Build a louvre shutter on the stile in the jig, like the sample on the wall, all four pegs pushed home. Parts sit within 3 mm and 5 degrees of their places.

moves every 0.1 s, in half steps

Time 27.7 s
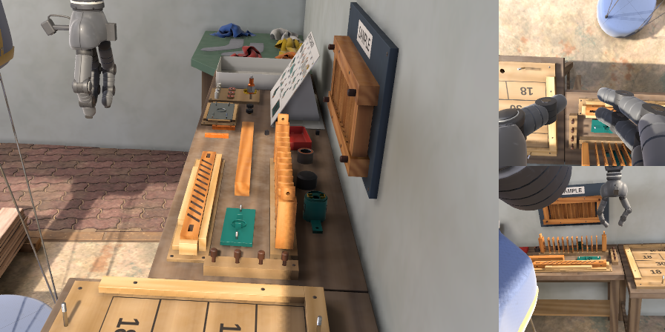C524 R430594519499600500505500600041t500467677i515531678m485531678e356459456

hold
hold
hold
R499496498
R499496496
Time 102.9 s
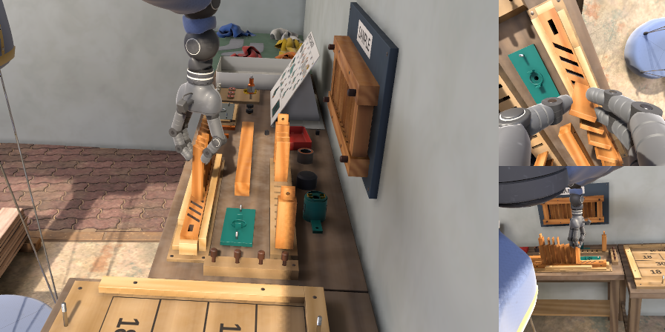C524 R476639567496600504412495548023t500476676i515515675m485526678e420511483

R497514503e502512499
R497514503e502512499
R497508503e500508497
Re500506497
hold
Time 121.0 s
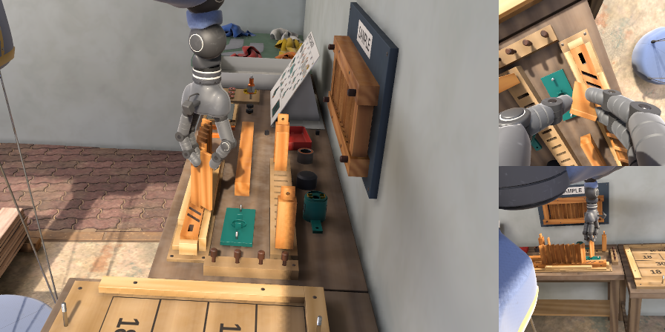C524 R481633546498600502413497549022t500476676i515514676m485527679e411507473

R464506532
R477502522
R488500510
hold
hold
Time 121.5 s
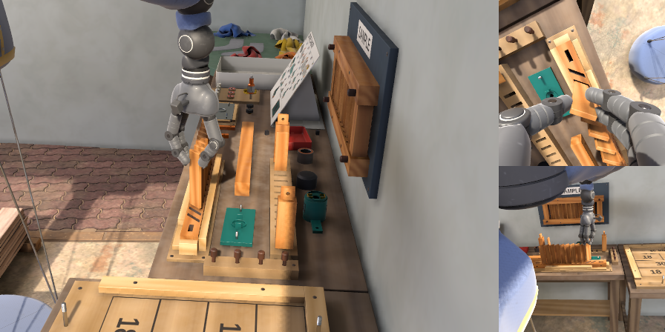C524 R476634551498600502413497549022t500476676i515514676m485527679e411508473

hold
R498504504
R497512505500498500500
R495516504
R497516503
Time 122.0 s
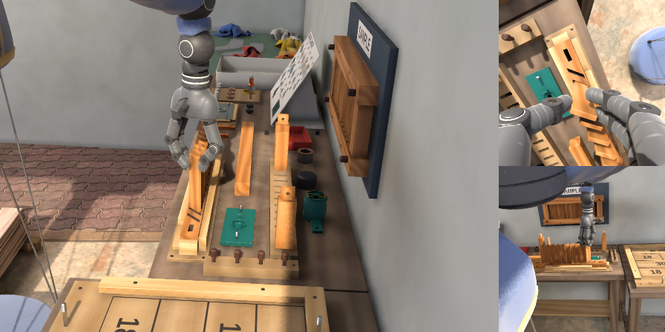C524 R476637551497600502412497548022t500476676i515514676m485527679e412509473

R498514501
R498514501
R498512504
R498510504
R497504503
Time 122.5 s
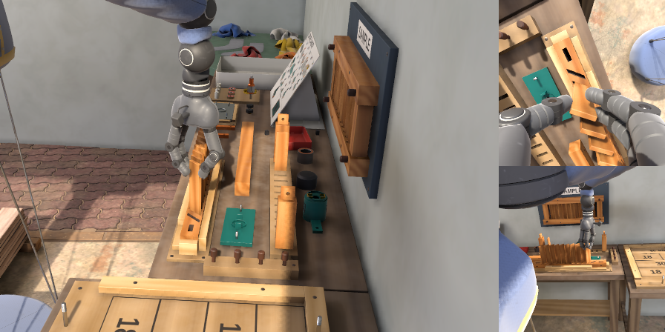C524 R476641551498600502412497548022t500476676i515514676m485527679e413512474

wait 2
Ri500499499m500484495
Rt500507498m500488496
R497498503t500502499i500501500m500496499
R497494503t500499500m500501500
Rt500498500i500503501m500502500
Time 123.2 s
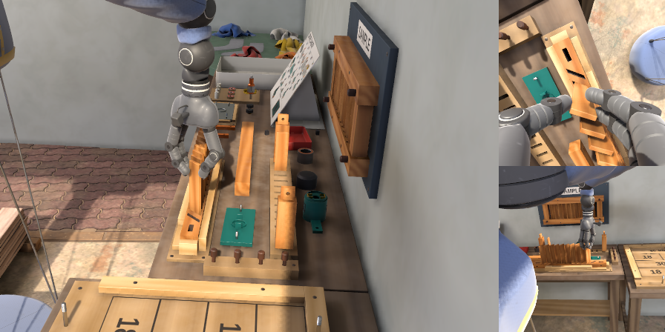C524 R476641551498600502412497548024t500474676i515514675m485528679e413512473

R498490501t500497500i500504501m500503500
R497478503t500496500i500505501m500504500e498488501
R498466504t500493500i500513501m500505499e496482498
R503456510500498500500t500495500i500513501m500502499e500482503
R514452523500494500500i500511501m500500499e511476519
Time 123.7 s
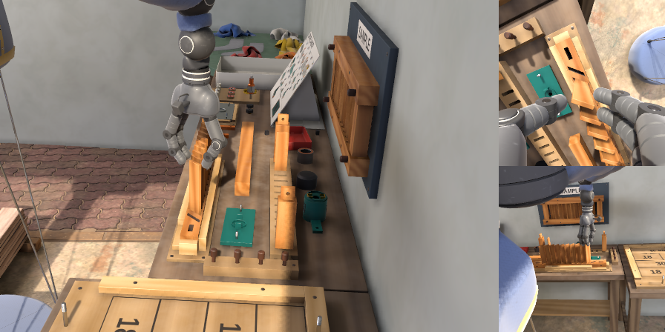C524 R477634552498600503412497547040t500467676i515527677m485533678e412508474

R531470547500488500500i500506501
R548490570499482498500m500499500
R558502585499476498500
R561504592499474498500
R560504591499476498500e561504592
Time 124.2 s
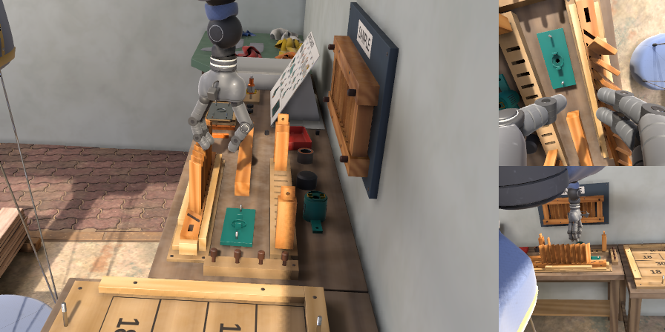C524 R491633572497600501404497529042t500467676i515531678m485532678e425506492

R560502591499476498500e557500596
R561500589500474497500e552504597
R560502591500474497500e548510598
R563502591500476497500e544510603
R563504591499476496500
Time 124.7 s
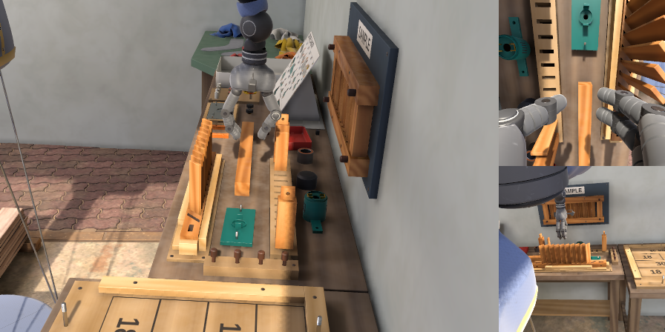C524 R509634596497600501400497506042t500467676i515531678m485532678e439506519

R561504592499474496500
R560502591500476497500
R561502589500476497500
R559504586499476496500
R551512577499478496500
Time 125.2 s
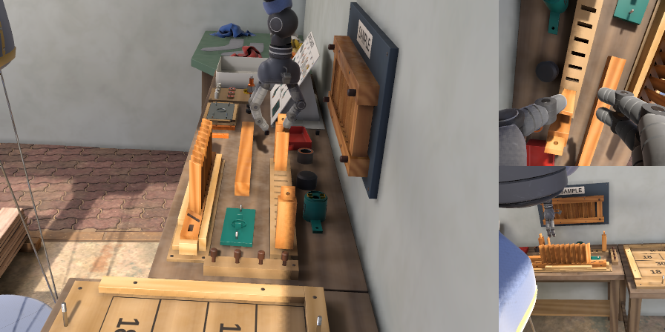C524 R526636620498600500402499483042t500467676i515531678m485532678e448510550

R541520562500482497500
R524536538500490497500
R508548516
R500544503500500497500
R498526501
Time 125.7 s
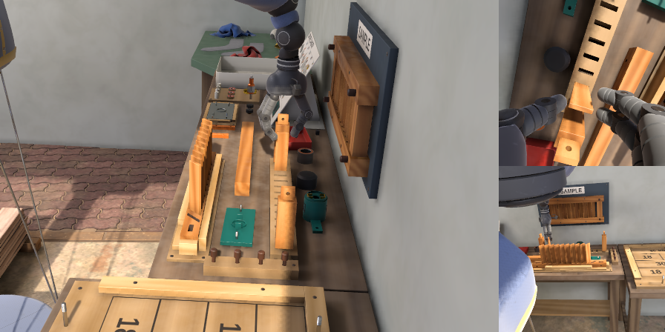C524 R531646627499600500403499476042t500467676i515531678m485532678e450518564

R497512503
hold
hold
hold
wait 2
R497498500e500500513
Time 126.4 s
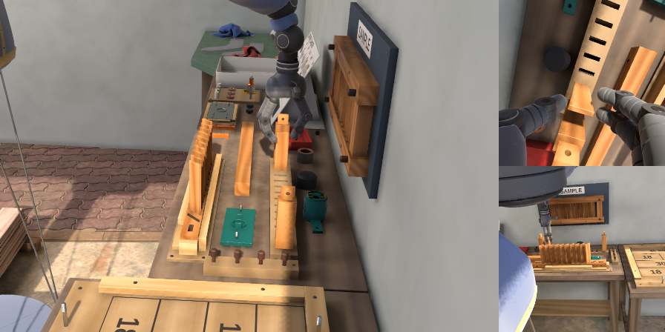C524 R531648627500600500403500476042t500467676i515531678m485532678e450519564

Re501502510
R497496500
hold
hold
hold
R498500501t500508500i500492500m500492500
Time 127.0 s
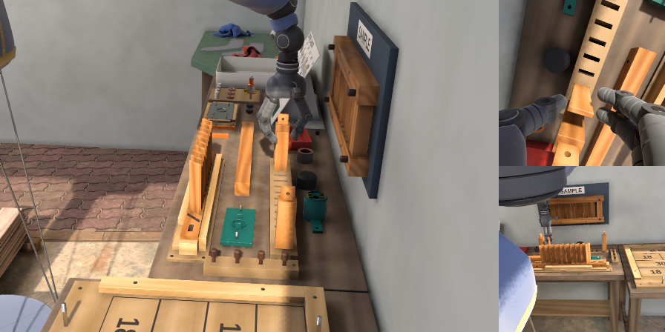C524 R531648627500600500403500476042t500467676i515531678m485532678e450518564

R500504503t500501500i500499500m500499500
R498504504t500505499i500496499m500496499
R497502503t500504500i500496500m500495500
R497500503t500504500m500495500
R497502503t500498501m500501501
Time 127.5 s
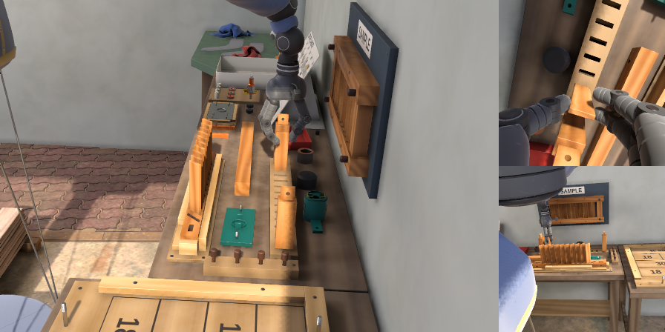C524 R531649627500600500403500476030t500473676i515524678m485526678e450519564

Rt500501500i500501500m500499500
Rt500506498i500498499m500495498
Rt500511497i500494498m500491497
Rt500511496i500493498m500490497
hold
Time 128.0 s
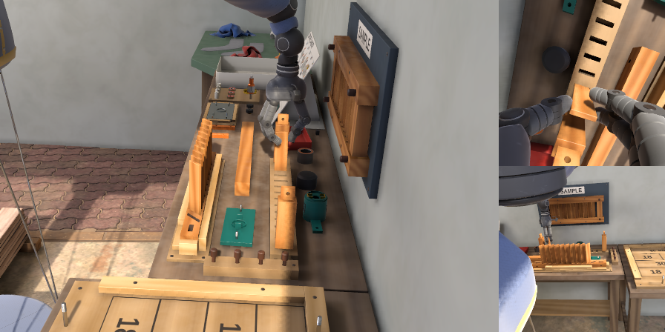C524 R531649627500600500403500476025t500476676i515518676m485527678e450520564

Rt500509497i500496499m500488497
Rm500487497
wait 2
R497480503
R497462503
R493440501
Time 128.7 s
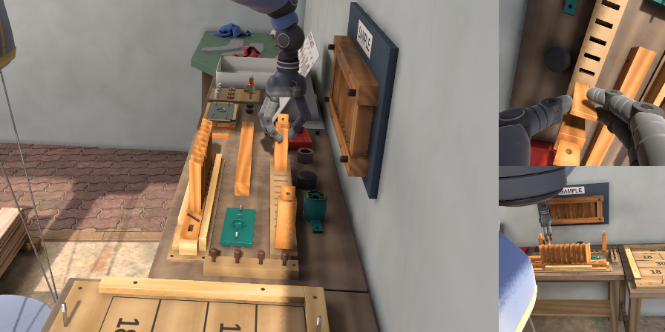C524 R531646627500600500403500476023t500476675i515516675m485527678e450517564

R483428501500502500500
R457430502500506500500
R430450501501510502500
R420468486500514503500
R424480465500516503500e488484429
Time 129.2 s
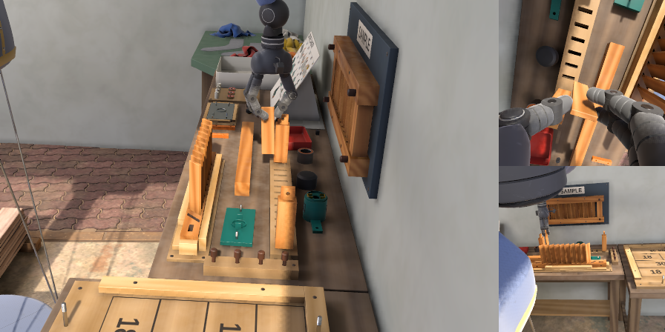C524 R518631626500600500401500483023t500476675i515516675m485527679e447506550

R442490436500518503500e485490419
R460496411500520503500e481500409
R471500397501522504500t500509498m500486496e479508406
R473498392501522504500e474504407
R473498392500520503500e470504408
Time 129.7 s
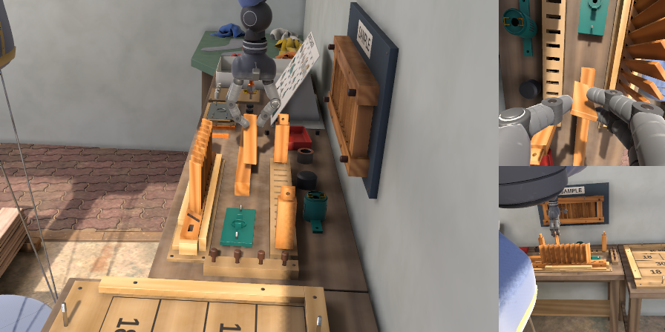C524 R508630602499600501400499502023t500476676i515516675m485527679e441504524

R473498395498520501500e467506410
R471498397500522503500e465508414
R474496397500522503500e462506417
R475496396498520501500e460506421
R475498396498520501500e457504424
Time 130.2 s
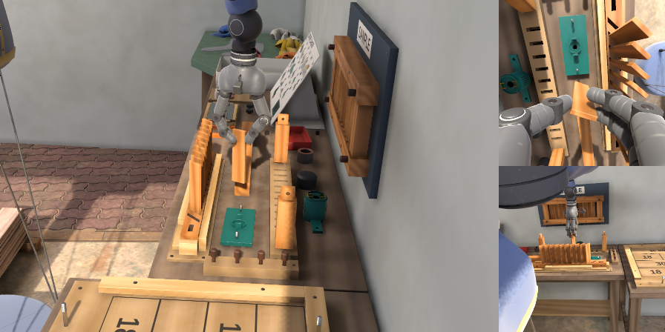C524 R501630573499600501402498521023t500476676i515516675m485527679e430504499

R474498397501520502500e454508423
R473498395501520502500e453506427
R474496394500520503500e451510429
R472496398498520501500e452510436
R470498413498518501500e454512442
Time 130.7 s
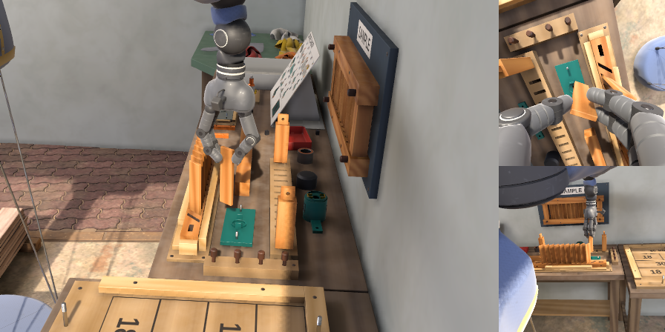C524 R494630544498600503408497540023t500476676i515516675m485527679e415505478

R463502434498516501500e460510452
R453506472498512501500
R444510508498508501500
R444510533
R451508541
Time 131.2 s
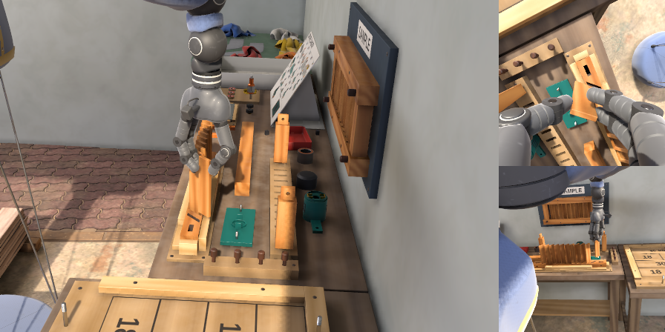C524 R482633538498600502413497549023t500476676i515516675m485527679e407507469

R464506535
R477504522
R488500510
R494498505
hold
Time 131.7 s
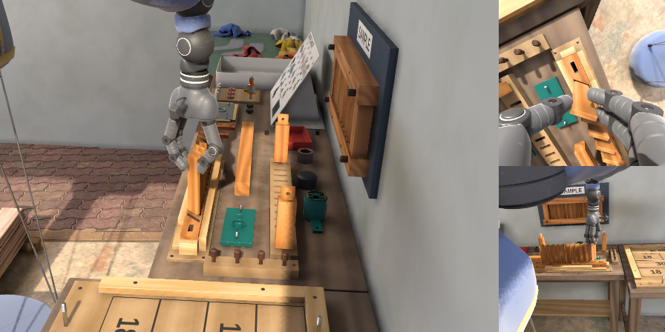C524 R476634543497600502413497549023t500476676i515516675m485527679e407508469

hold
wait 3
R498496504
hold
hold
hold
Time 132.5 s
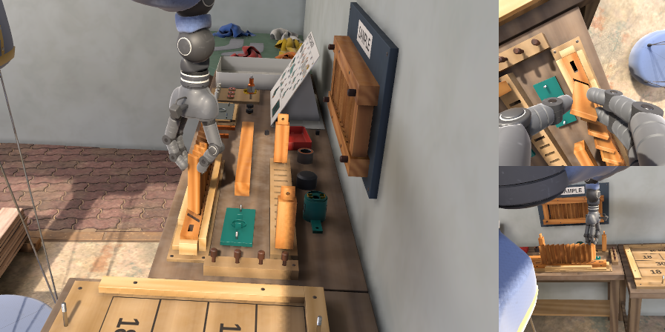C524 R476634543497600502413496548023t500476676i515516675m485527679e408508469

R497504503502500499500
R497512503e500506500
R496518501
R497518503
R500516503i500499500m500485495
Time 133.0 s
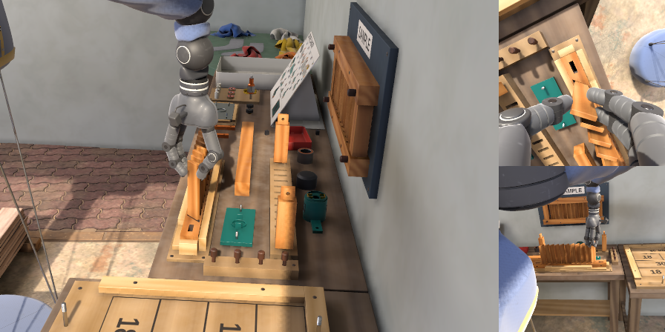C524 R476638543497600503413496548023t500476676i515516675m485527679e408510469

R497514503
R497512503
R498510501
hold
hold
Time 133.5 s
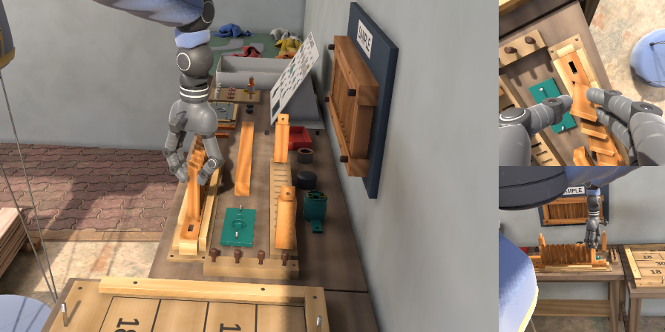C524 R476641543497600503413496548023t500476676i515515675m485527678e408512469

hold
hold
hold
R497496503500502500500t500506498m500489497
R497494503t500502499m500496499
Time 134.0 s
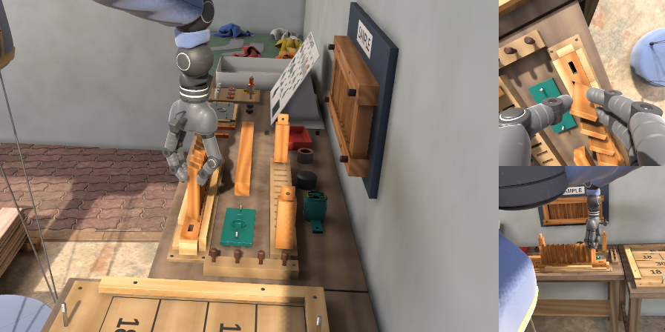C524 R476641543497600503413496549023t500476676i515515675m485527678e408512469

R498492501t500499500i500501500m500501500
R498490501t500498500i500502500m500502500
R497478503t500497500i500504500m500503500
R500464503t500496500i500505500m500504500
R507452499500506500500t500489500i500517502m500511500
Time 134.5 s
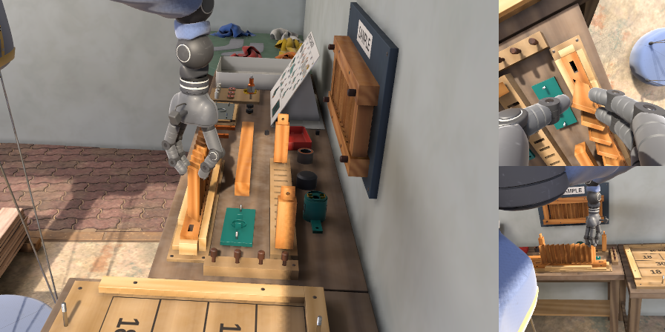C524 R476636543498600503413497550032t500471676i515519675m485532679e407510468

R517450496500512500500t500487500i500520502
R538466489500522500500i500517502m500506499e509488511
R554484484497532500500
R561494480497538500500
R561496480497538500500
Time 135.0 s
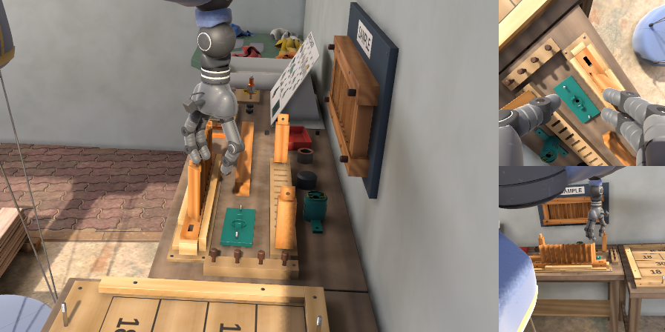C524 R490630538498600503429497571057t500459676i515538678m485539678e410507471

R561494480499538498500i500501500
R560496481499538498500
R560496479499538498500e526508528
R561494480497538500500e531510534
R561494480497538500500e531514534
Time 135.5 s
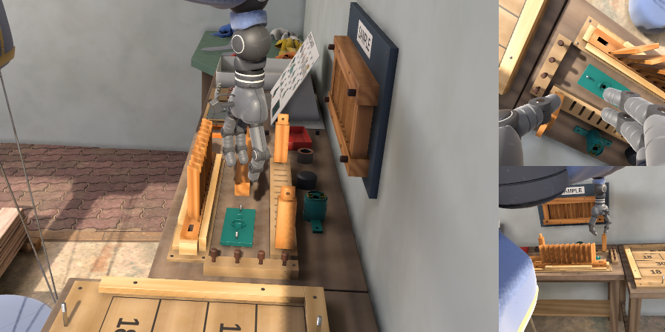C524 R507630532498600502459498591058t500459676i515539678m485539678e417510478

R560496481499538498500
R561496480497538497500
R560496479496538498500
R557500481496536498500
R553510485499532498500
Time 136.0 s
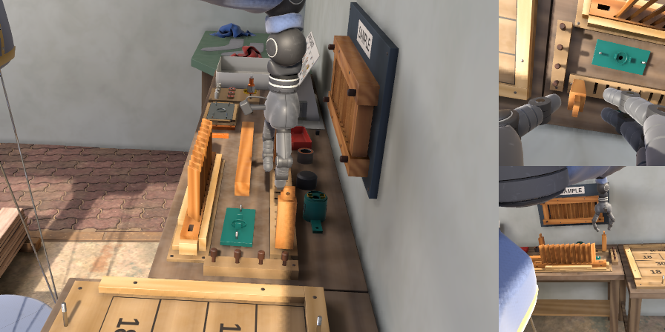C524 R524630527499600501493499600058t500459676i515539678m485539678e424514488

R538528489499522498500
R520546493499514498500
R506542498
R498526501
R495510504e507506512
